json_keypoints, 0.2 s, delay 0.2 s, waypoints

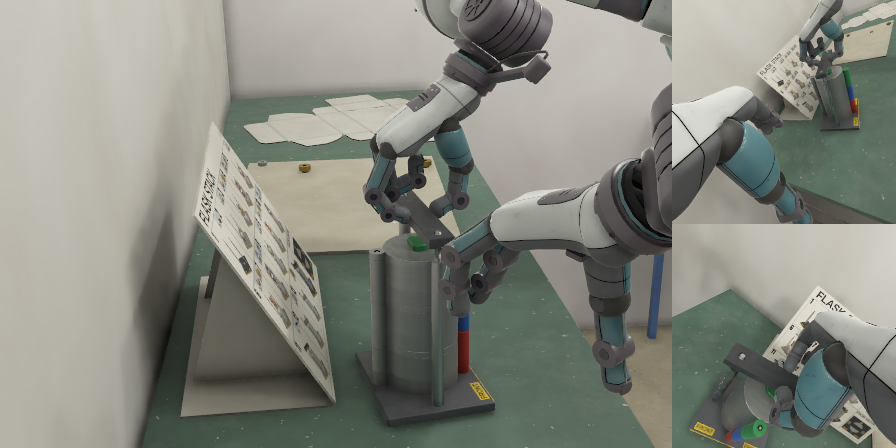R 608 147 229, -1 1 -100, 99 16 -1, 13, tips 25 34 134, 27 78 136, 8 56 79. L 551 501 262, 3 -23 -97, -66 73 -19, 119, tips 22 14 152, 30 -130 154, 6 -130 154. Base. Camera 734 1163 620, -3 -93 -36, -100 4 -4
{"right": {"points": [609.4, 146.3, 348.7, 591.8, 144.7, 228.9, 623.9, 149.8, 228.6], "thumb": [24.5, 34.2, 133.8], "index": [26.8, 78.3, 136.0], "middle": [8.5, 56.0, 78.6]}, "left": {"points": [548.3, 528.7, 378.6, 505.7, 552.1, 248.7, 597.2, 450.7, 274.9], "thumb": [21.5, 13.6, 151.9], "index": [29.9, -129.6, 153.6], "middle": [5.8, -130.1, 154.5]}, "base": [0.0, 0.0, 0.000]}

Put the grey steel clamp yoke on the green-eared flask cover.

{"right": {"points": [609.1, 146.4, 330.7, 597.8, 145.9, 210.8, 617.5, 149.0, 210.6], "thumb": [26.2, 51.2, 125.9], "index": [29.6, 61.0, 126.9], "middle": [8.5, 55.0, 79.4]}, "left": {"points": [548.2, 528.3, 378.3, 505.5, 551.9, 248.5, 597.4, 450.8, 274.3]}, "base": [-0.4, 0.0, -0.001]}
